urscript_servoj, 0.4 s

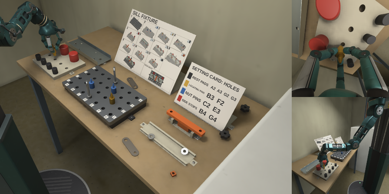R joints 6 27 69 -32 -71 -126, 566 -103 82, -1 -1 -100, -57 82 0, 18, tips 0 -17 152, 15 9 152, -15 9 153. Torso joints 824. Base. Camera -673 -492 776, 75 -8 -66, -9 -100 1
servoj([0.0980, 0.4672, 1.2066, -0.5539, -1.2344, -2.2057])
rq_move(224)
set_thumb([0.000, -0.017, 0.152])
set_index([0.015, 0.009, 0.152])
set_middle([-0.015, 0.009, 0.153])
set_torso([0.824])
set_base([0.000, 0.000, 0.0000])

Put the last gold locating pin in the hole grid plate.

servoj([0.2929, 0.3074, 1.5012, -0.5040, -1.3299, -2.3392])
rq_move(250)
set_thumb([0.000, 0.000, 0.144])
set_index([-0.004, -0.002, 0.140])
set_middle([0.006, -0.004, 0.140])
set_base([0.000, 0.000, 0.0002])
